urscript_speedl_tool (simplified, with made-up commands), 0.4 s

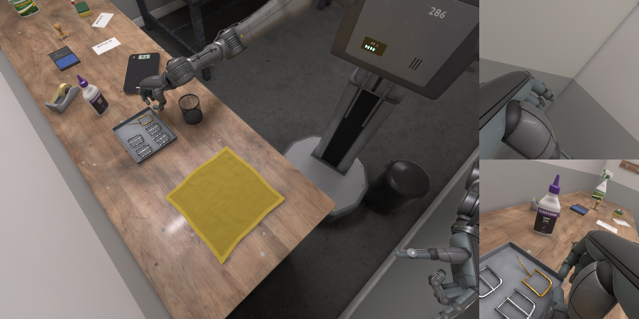R -361 770 666, -26 95 -16, -81 -12 57, 7, tips 21 38 128, 21 73 130, 7 52 89, -12 48 79, -25 47 71. L 383 626 26, -93 27 -24, -23 8 97, 83, tips 18 13 147, 18 -124 148, 7 -52 88, -12 -48 79, -26 -46 71. Camera 846, -2 88 48, 100 2 0

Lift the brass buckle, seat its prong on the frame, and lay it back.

right: speedl(in_tool([-0.018, 0.015, 0.040, -0.02, -0.01, 0.16]), a=5)
right: rq_move(239)
right: set_thumb([0.000, 0.000, 0.000])
right: set_index([0.000, 0.000, 0.000])
right: set_middle([0.000, 0.000, 0.000])
right: set_ring([0.000, 0.000, 0.000])
right: set_little([0.000, 0.000, 0.000])
left: speedl(in_tool([0.000, 0.000, 0.000, 0.00, 0.00, 0.00]), a=5)
left: rq_move(69)
left: set_thumb([0.000, 0.000, 0.000])
left: set_index([0.000, 0.000, 0.000])
left: set_middle([0.000, 0.000, 0.000])
left: set_ring([0.000, 0.000, 0.000])
left: set_little([0.000, 0.000, 0.000])
